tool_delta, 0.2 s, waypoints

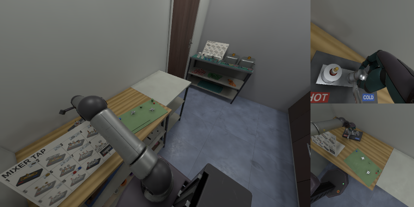R -570 651 561, -1 100 1, -74 -1 67, 12, tips 10 29 124, 18 66 125, 6 45 69, -10 42 62, -22 41 56. Base. Camera 756, 0 68 73, 100 0 0

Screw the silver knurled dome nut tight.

R500500500500500500488t508514496i499488496m500500499r500500499l500500500 B500500500
